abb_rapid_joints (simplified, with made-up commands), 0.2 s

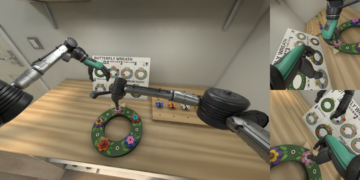R joints 84 8 -87 87 45 -70 62, 518 139 73, 0 1 -100, 92 38 0, 11, tips 16 28 125, 16 65 125, 7 43 74, -10 40 66, -21 39 59. L joints 88 37 -60 49 103 -90 -69, 621 251 177, 0 0 -100, -14 99 0, 78, tips 15 0 124, 21 -93 125, 4 -93 125, -12 -93 122, -27 -91 108. Torso joints 240. Base. Head 3 32. Camera 148 5 482, 78 4 -63, 5 -100 -1
T_ROB_R: MoveAbsJ [84.5,8.2,-87.3,87.1,45.1,-70.0,62.1], v10, fine, tool0;
T_ROB_R: g_MoveTo 11.3;
T_ROB_R: Set_thumb [16.0,28.1,124.5];
T_ROB_R: Set_index [15.6,65.2,125.0];
T_ROB_R: Set_middle [6.5,43.4,74.1];
T_ROB_R: Set_ring [-9.7,40.4,66.0];
T_ROB_R: Set_little [-21.2,38.9,59.3];
T_ROB_L: MoveAbsJ [87.9,36.7,-60.1,49.4,103.2,-90.4,-69.4], v10, fine, tool0;
T_ROB_L: g_MoveTo 77.7;
T_ROB_L: Set_thumb [15.2,-0.2,124.3];
T_ROB_L: Set_index [20.8,-93.2,125.4];
T_ROB_L: Set_middle [3.6,-92.8,125.3];
T_ROB_L: Set_ring [-12.4,-93.2,121.9];
T_ROB_L: Set_little [-26.7,-91.3,108.3];
Set_torso [239.6];
Set_base [0.0,0.0,0.0];
Set_head [2.9,31.5];

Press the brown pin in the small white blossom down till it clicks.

T_ROB_R: MoveAbsJ [84.5,8.1,-87.3,87.0,45.1,-70.0,62.0], v10, fine, tool0;
T_ROB_R: g_MoveTo 9.9;
T_ROB_R: Set_thumb [15.4,29.0,124.6];
T_ROB_R: Set_index [15.5,64.4,124.9];
T_ROB_R: Set_middle [6.4,43.6,73.6];
T_ROB_R: Set_ring [-9.7,40.4,65.9];
T_ROB_R: Set_little [-21.0,38.9,59.3];
T_ROB_L: MoveAbsJ [87.9,36.6,-60.1,49.2,103.2,-90.4,-69.6], v10, fine, tool0;
T_ROB_L: g_MoveTo 77.9;
T_ROB_L: Set_thumb [15.2,0.2,124.4];
T_ROB_L: Set_index [20.7,-93.2,125.0];
T_ROB_L: Set_middle [3.7,-92.8,125.2];
T_ROB_L: Set_ring [-12.4,-93.4,121.9];
T_ROB_L: Set_little [-27.4,-94.7,106.6];
Set_base [-0.3,-0.1,0.0];
